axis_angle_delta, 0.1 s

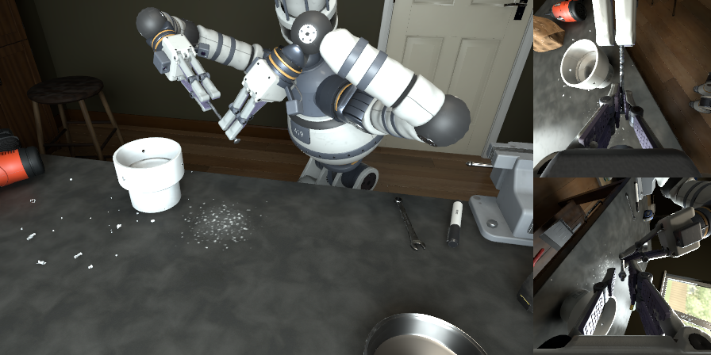R 435 121 177, -11 86 -50, -4 50 87, 20. L 419 205 141, 47 -40 -78, -88 -32 -37, 5. Camera 738 812 460, -46 -70 -54, -84 55 0

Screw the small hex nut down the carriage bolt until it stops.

right position: 0.0 0.1 -0.1; rotation: 0.11 -0.86 0.49 32.2
left position: 0.0 0.0 0.0; gripper: 0.0
